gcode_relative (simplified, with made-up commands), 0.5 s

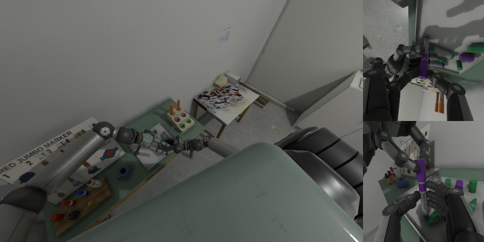R 456 -49 69, 41 91 -8, 89 -42 -16, 9, tips 0 -14 144, 23 12 146, 0 13 146, -23 13 146. L 469 -38 134, 4 -53 -85, 90 38 -19, 11, tips 0 15 144, 23 -87 141, 0 -13 146, -23 -84 143. Base. Camera 119 -32 806, 52 -25 -82, -43 -90 0

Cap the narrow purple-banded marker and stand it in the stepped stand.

T1 G91 G1 X0.0 Y0.0 Z0.0 A0.0 B0.0 C0.0 S0.0
T2 G91 G1 X-4.2 Y0.1 Z-21.0 A0.0 B-0.2 C0.1 S0.3
T2 M100 (middle) 0.0 -0.9 0.1
